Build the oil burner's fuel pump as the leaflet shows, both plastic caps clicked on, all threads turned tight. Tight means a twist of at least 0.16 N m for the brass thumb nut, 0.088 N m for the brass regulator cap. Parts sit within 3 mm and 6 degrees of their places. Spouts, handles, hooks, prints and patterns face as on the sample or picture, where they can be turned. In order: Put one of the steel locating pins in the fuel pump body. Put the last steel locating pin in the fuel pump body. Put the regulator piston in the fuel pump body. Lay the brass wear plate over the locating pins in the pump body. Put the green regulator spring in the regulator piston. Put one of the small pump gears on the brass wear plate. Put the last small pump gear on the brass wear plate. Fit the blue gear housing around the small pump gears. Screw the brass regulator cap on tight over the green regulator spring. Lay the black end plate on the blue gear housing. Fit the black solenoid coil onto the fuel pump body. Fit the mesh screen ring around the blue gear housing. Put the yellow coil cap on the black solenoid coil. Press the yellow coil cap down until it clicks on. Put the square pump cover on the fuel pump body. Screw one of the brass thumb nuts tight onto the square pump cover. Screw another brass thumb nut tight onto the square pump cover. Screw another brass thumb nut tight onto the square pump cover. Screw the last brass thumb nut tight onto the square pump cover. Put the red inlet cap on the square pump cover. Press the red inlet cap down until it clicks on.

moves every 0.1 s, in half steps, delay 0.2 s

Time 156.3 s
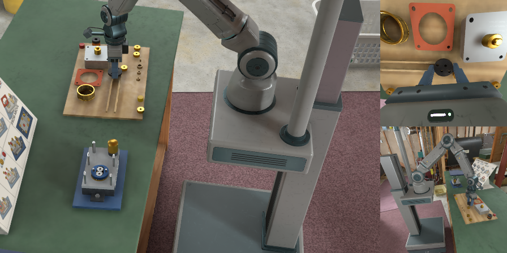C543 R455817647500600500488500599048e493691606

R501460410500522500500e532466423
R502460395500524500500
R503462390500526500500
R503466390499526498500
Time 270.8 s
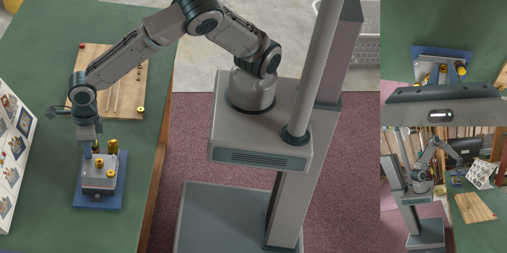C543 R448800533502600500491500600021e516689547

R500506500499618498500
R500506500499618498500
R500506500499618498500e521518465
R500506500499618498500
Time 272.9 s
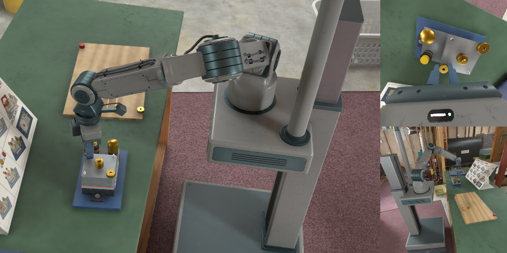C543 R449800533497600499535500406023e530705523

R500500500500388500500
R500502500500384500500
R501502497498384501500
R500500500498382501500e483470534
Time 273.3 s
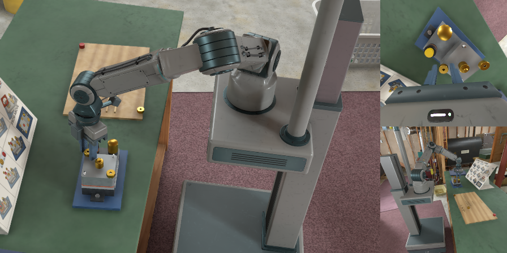C543 R449801533498600498578500438031e527701526

R500500500501382502500
R500502500501382502500
R500502500500384500500
R501500502500384500500
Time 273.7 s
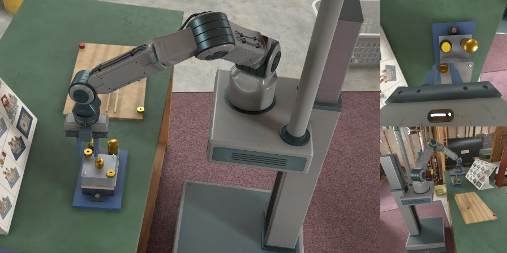C543 R449801533500600498599500515031e523696533

R503502501500384500500e484482533
R501502502500384500500
R501502502500384500500
R500500500498382501500e486484531
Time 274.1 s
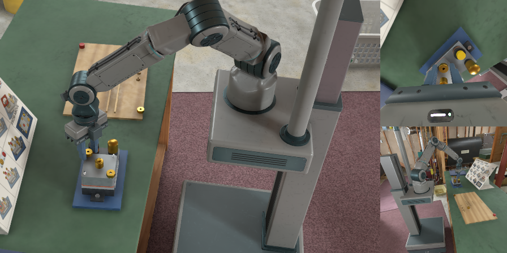C543 R449801533502600499557500582031e519691541

R500502500498382501500
R498502501500384500500
R499502503500384500500
R501502502500384500500
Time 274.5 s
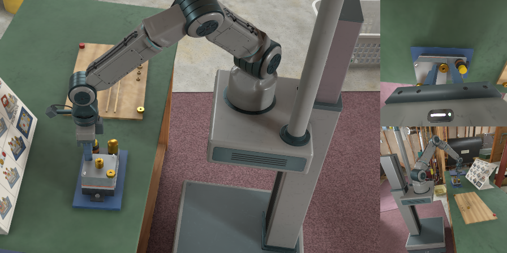C543 R449801533503600500478501598031e516689547

R501502502501384502500
R500502500501384502500e491488529
R498500501500382500500
R500500500500382500500
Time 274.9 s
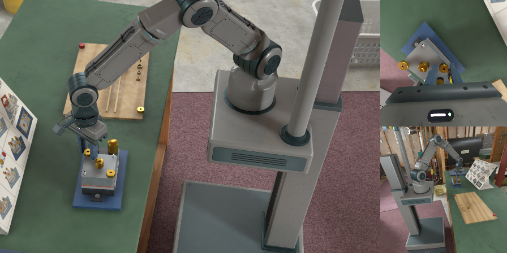C543 R449801533502600502414500551031e512687554

R498502501498384501500
R500502500498384501500e488492532
R498502501500384500500
R500502500500384500500
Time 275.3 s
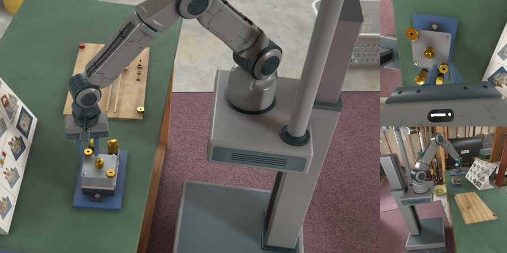C543 R448801533499600503404500471031e509685560

R500502500500384500500
R500502500500382500500
R500502500500382500500
R500502500498386501500e486500537
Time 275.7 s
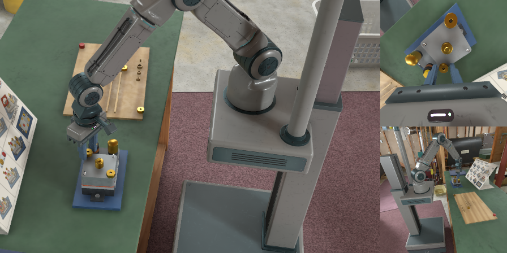C543 R448801533498600502455500410031e506684567

R500502500498398501500
R502502499500414500500e479506542
R500502500500436500500e477508547
R498502501500458500500e481508541
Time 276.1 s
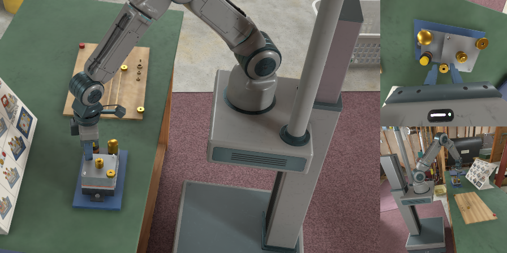C543 R448801533497600499532500405031e502685575

R500502500500478500500
hold
R500502500
R500502500498502501480
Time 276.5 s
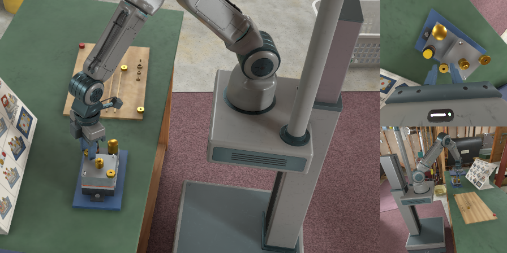C543 R448801533498600499562501422031e498687582

hold
R500502500500500500500
hold
R500502500500508500500
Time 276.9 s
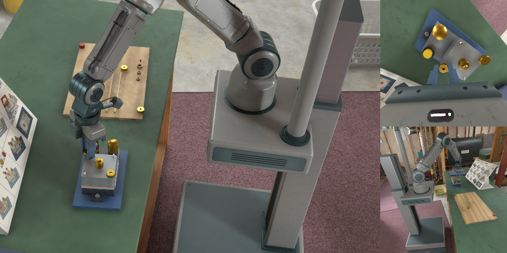C543 R448801533497600498562500422022e498687582

R500502500500546500500e503498501
R501502502500588500500
R501502502500612500500
R501502502500618500500
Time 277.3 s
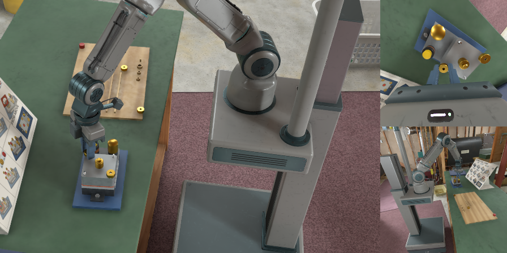C543 R448801533497600499553500415022e498687582

R501502502499618498500
R501502502499618498500
R501502502500618500500
R501502502502618499500
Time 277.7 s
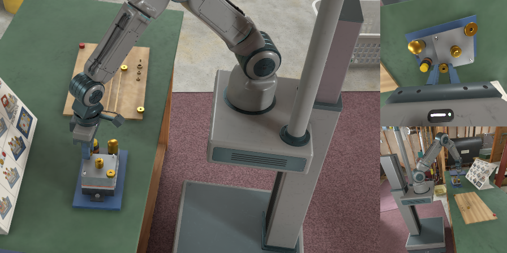C543 R448801533497600501475500403022e501685575

R501502502502618499500
R500502500500618500500e520496461
R502502499499618498500
R502502499499616498500
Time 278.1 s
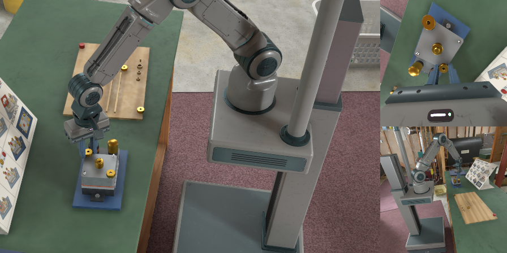C543 R448801533499600502412500453022e505685568

R502502499499616498500
R502502499501618497500
R500502500501618497500
R500502500499618498500e520506467
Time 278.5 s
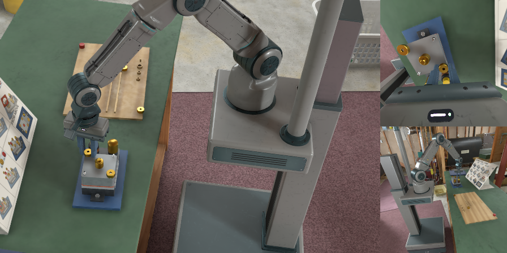C543 R449801533500600502405500532022e508685561

R500502500499616498500
R500502500499618498500
R500502500499618498500
R500502500499618498500
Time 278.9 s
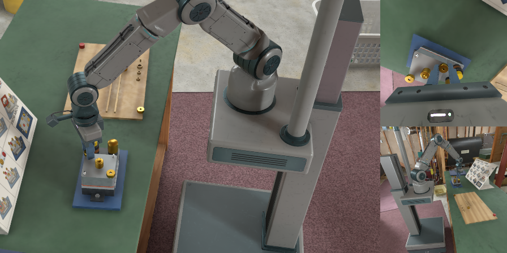C543 R449801533502600501460500592022e512687554

R500502500499616498500
R500502500500616500500
R500502500500618500500e523510464
R500502500500618500500
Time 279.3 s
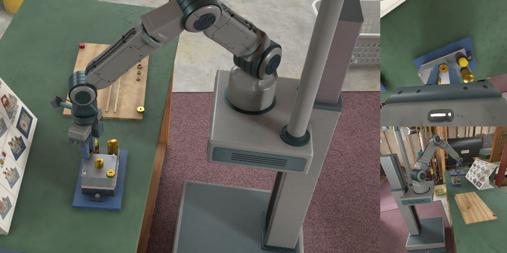C543 R449801533502600499540500592022e515688549

R500502500500618500500
R500502500500618500500
R500502500499618498500
R500502500499616498500e524522460
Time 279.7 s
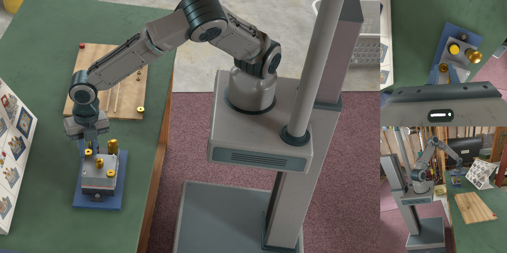C543 R449801533500600497595500532022e519690542

R500502500499616498500
R500502500501618497500
R501502502501618497500e523534458
R500502500499610498500
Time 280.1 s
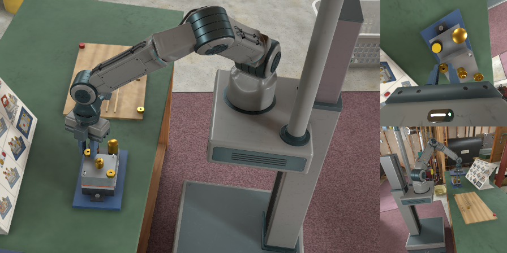C543 R448801533498600497588501453022e524695534

R500502500499572498500e516524473
hold
hold
R500502500500500500500
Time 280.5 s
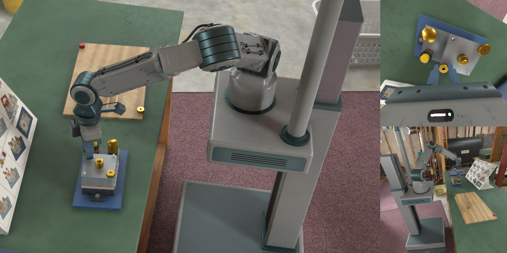C543 R448801533497600499535501407022e528701526

hold
hold
R500502500500494500510
R500502500500482500508
R500502500500446500500
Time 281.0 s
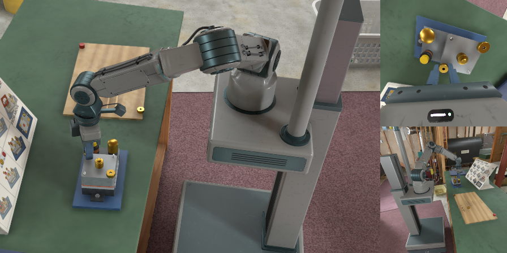C543 R448801533497600500534501406023e528701526

R501502502500408500500
R501502502500388500500
R500500500500384500500e481470537
R499500498500382500500
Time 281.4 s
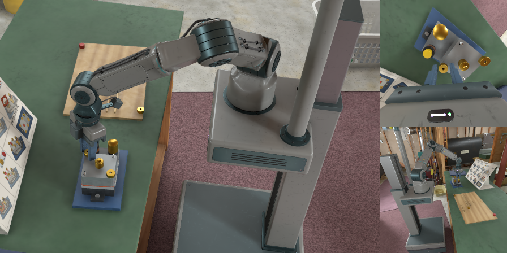C543 R448801533498600498571501430030e526698529

R500502500498382501500
R501502502498384501500
R503502501500384500500e484480533
R502502499501384502500
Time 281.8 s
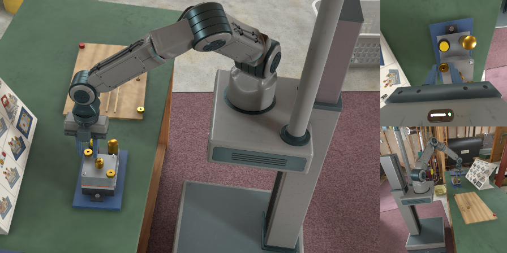C543 R448801533500600497600500505030e521693537

R500502500500382500500
R501502502500382500500
R501502502500384500500
R502502499498384501500e487488530
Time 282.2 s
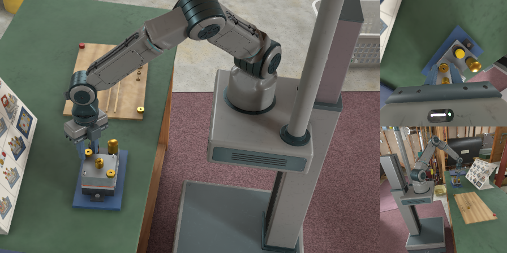C543 R449801533502600498565500576030e517690544

R501502502498384501500
R499502503500384500500
R499500503501384502500
R501502502500382500500
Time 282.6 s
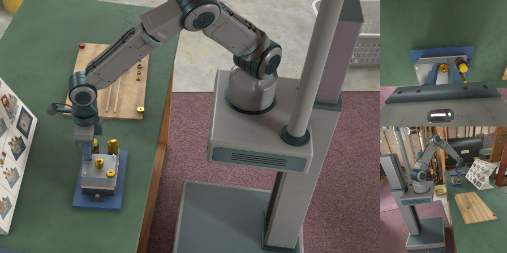C543 R449801533503600500488501599030e514688550

R502502499500382500500
R498502501500384500500
R498502501500384500500
R499502503500384500500e491492529
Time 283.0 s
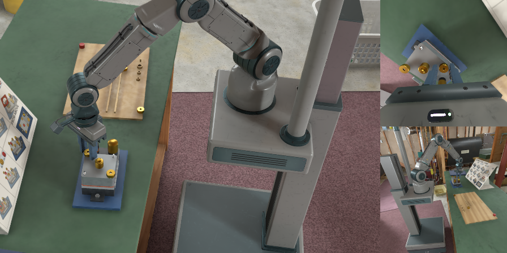C543 R449801533502600502426500567030e510686557

R500502500498384501500
R500502500498384501500
R498502501500384500500
R498502501501384502500
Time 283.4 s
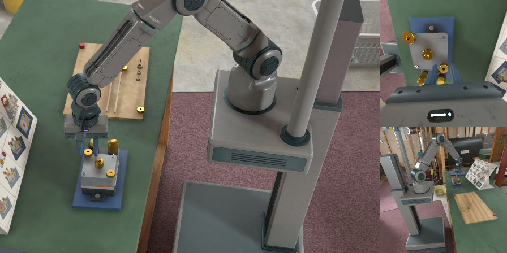C543 R449801533500600503402500481030e507685563

R500502500500382500500
R500502500500382500500e487498535
R501502502500384500500
R502504499498384501500
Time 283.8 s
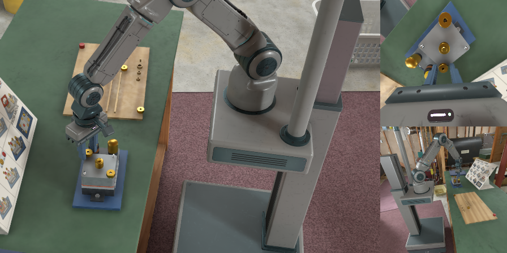C543 R448801533498600502447501415030e504685570

R500502500498386501500
R498502501500398500500
R500502500500414500500
R502502499500436500500
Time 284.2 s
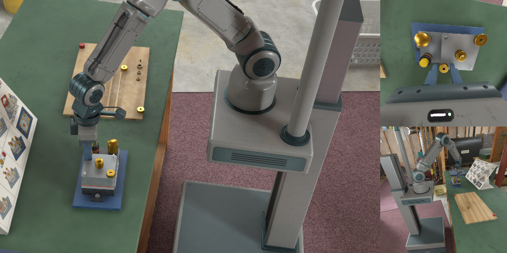C543 R448801533497600500524500403030e500686578

R500502500500456500500e487506528
R499502498500478500500
hold
hold
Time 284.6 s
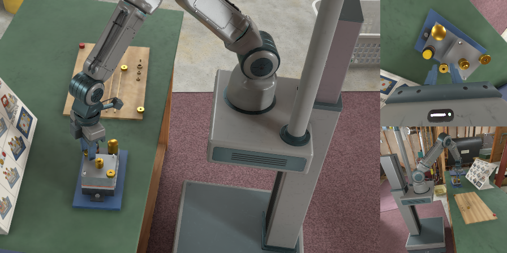C543 R448801533497600499561501421030e497688584

R502502499500500500480
R501502502
hold
hold
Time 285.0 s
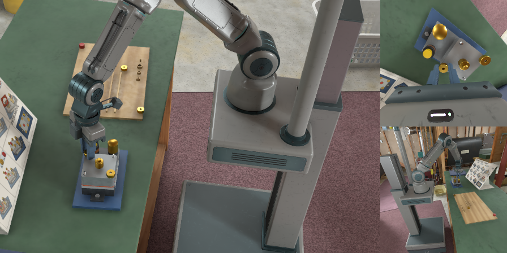C543 R448801533498600499562501422022e496688585

R501502502500508500500
R501502502500546500500
R501502502500588500500
R501502502500614500500
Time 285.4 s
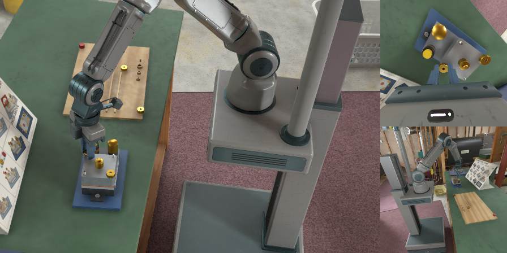C543 R448801533498600499559501419021e496688584

R501502502500620500500
R501502502500620500500
R501502502500618500500
R503502501500618500500
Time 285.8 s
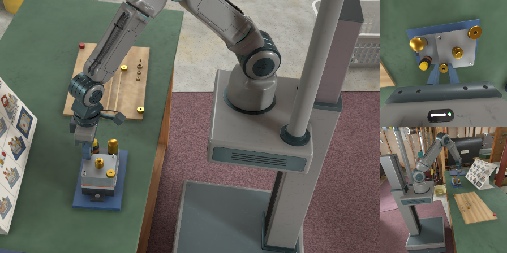C543 R448801533497600501485500401021e499686578

R503502501500618500500e524494460
R502502499500618500500
R502502499499616498500
R502502499499616498500
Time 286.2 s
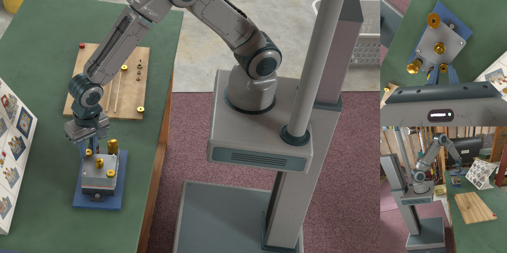C543 R448801533498600502417500444021e503685570

R502502499499618498500
R502502499499618498500
R500502500499618498500
R500502500499618498500e519504465
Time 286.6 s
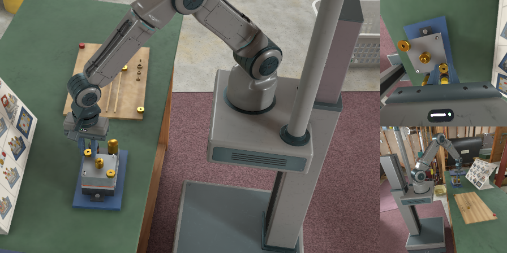C543 R449801533500600502403500523021e507685564

R500502500499618498500
R499502498499616498500
R499502498499616498500
R499502498499618498500
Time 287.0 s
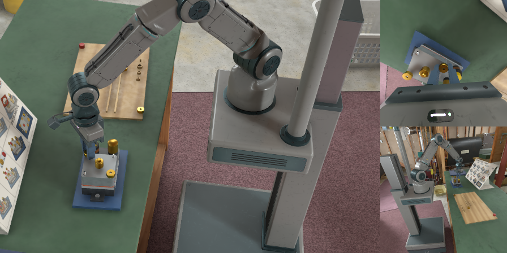C543 R449801533502600501451500587021e510686557

R499502498499618498500
R499502498499618498500
R499502498499618498500
R500502500499618498500e524508466
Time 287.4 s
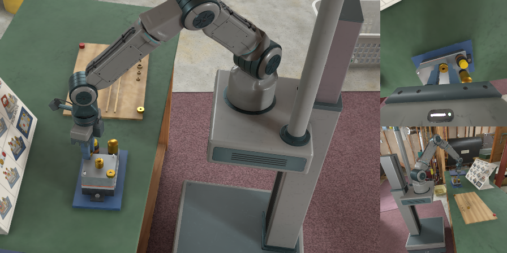C543 R449801533502600499531500595021e514687551

R498502501499616498500
R498502501500616500500
R498502501500618500500
R498502501499618498500
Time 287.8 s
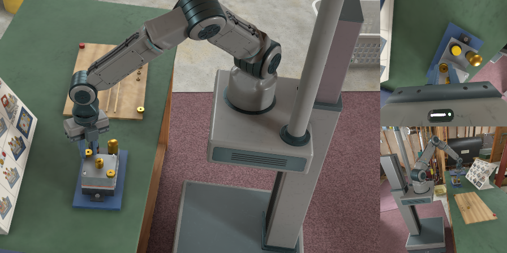C543 R449801533501600498591500542021e517690544

R500502500499618498500e524520461
R500502500499618498500
R500502500501618497500
R501502502501616497500
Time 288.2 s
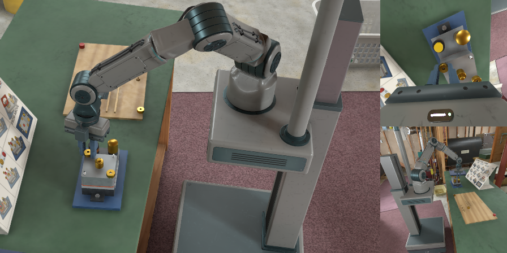C543 R448801533498600497592501462021e522693537

R501502502499610498500
R501502502499572498500
hold
hold
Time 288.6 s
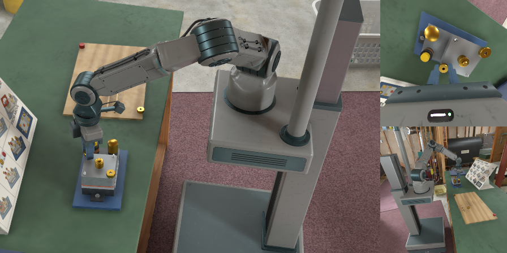C543 R448801533497600499538501408021e526698529

R500502500499500498500
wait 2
R500502500500494500510
R500502500500482500500e501496502
R500502500500446500500
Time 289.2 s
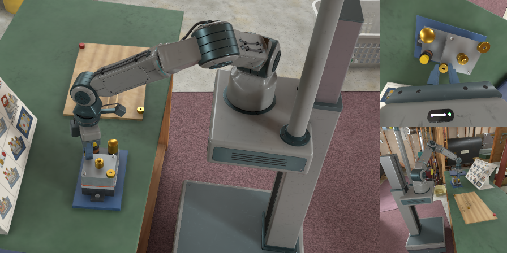C543 R448801533497600499534501406021e526699528

R500502500500408500500
R501500502500388500500
R503500501500384500500
R502502499500384500500e481476537
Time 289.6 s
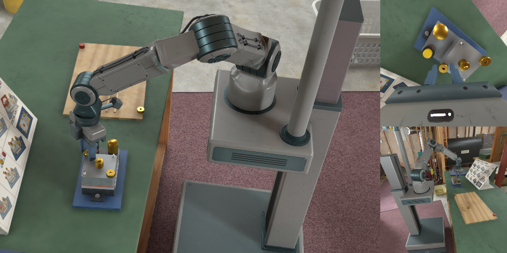C543 R448801533498600498571501430031e525697531

R500502500500382500500
R500502500500382500500
R500502500498382501500
R501502502498384501500
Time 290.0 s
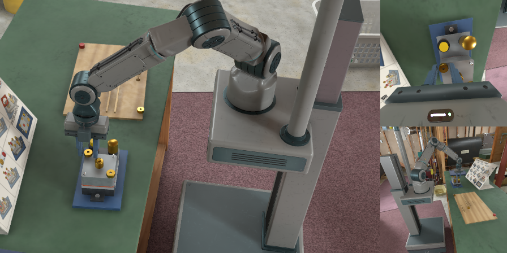C543 R448801533500600498600500505031e521692539

R503502501500384500500
R502500499501384502500e487488528
R500502500500384500500
R501502502500384500500
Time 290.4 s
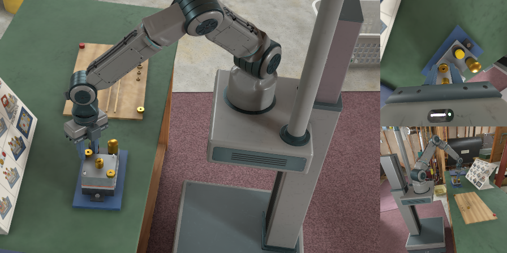C543 R449801533502600498565500576031e516689547

R499502503500382500500
R501500502500382500500
R501502502500384500500
R501502502498384501500
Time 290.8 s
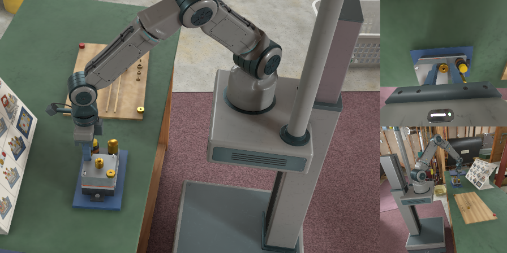C543 R449801533503600500488500599031e512687553

R500502500498384501500e491492527
R500502500500384500500
R500502500501384502500
R499502503500384500500
